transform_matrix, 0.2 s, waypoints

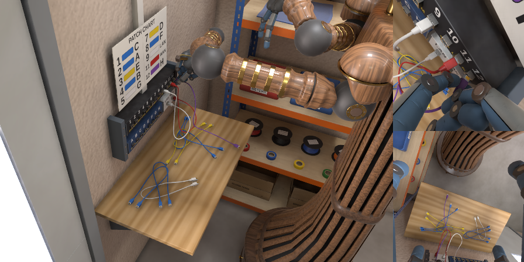R 355 -166 592, -19 15 -97, 43 90 5, 195, tips 0 -110 179, 109 0 179, 0 109 179, -109 0 179. L 769 -94 318, 52 5 -86, 84 14 52, 0, tips 0 -21 148, 12 2 180, 0 24 105, -16 2 181. Base. Camera 266 1226 1254, 22 -72 -66, -94 -34 5
right matrix: -0.880 0.434 -0.195 0.355 0.411 0.899 0.149 -0.166 0.240 0.051 -0.970 0.592; gripper: 0.195; thumb: 0.000 -0.110 0.179; index: 0.109 0.000 0.179; middle: 0.000 0.109 0.179; ring: -0.109 0.000 0.179
left matrix: -0.144 0.844 0.516 0.769 0.989 0.139 0.048 -0.094 -0.032 0.517 -0.855 0.318; gripper: 0.000; thumb: 0.000 -0.021 0.148; index: 0.012 0.002 0.180; middle: 0.000 0.024 0.105; ring: -0.016 0.002 0.181
base: 0.000 0.000 0.000

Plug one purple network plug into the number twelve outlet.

right matrix: -0.880 0.434 -0.195 0.356 0.411 0.899 0.148 -0.166 0.240 0.050 -0.970 0.592
left matrix: -0.144 0.844 0.516 0.770 0.989 0.140 0.048 -0.097 -0.032 0.517 -0.855 0.318; thumb: 0.000 -0.026 0.141; index: -0.001 0.002 0.173; middle: 0.000 0.025 0.111; ring: -0.004 0.003 0.175
